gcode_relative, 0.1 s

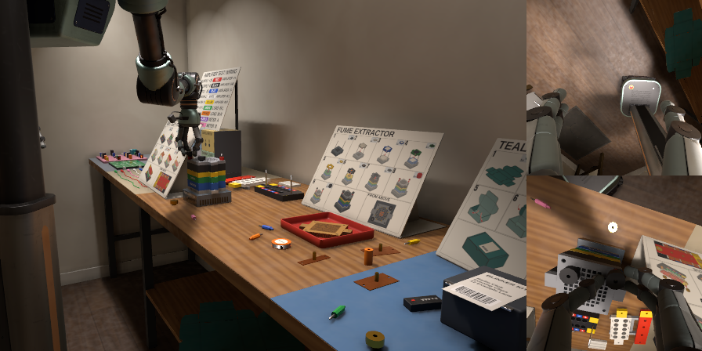R 582 -170 177, 0 0 -100, 55 84 0, 27, tips 0 -23 145, 12 21 147, -12 21 146. L 367 309 221, 0 0 -100, 0 -100 0, 126, tips 0 75 145, 12 -74 147, -12 -74 147. Base. Camera -797 -615 350, 97 13 -18, 14 -99 0

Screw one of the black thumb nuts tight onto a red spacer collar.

T1 G91 G1 X-0.3 Y0.0 Z0.1 A0.0 B0.0 C11.9 S26.5
